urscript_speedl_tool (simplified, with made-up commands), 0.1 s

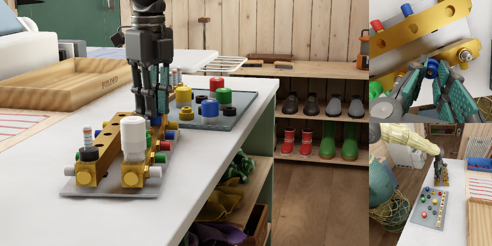R -69 258 1001, 1 100 -1, 71 1 70, 20. Camera 350, -1 28 96, 100 2 0

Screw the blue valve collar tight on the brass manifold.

speedl(in_tool([0.001, 0.000, 0.000, 0.00, 0.00, 0.00]), a=5)
rq_move(176)
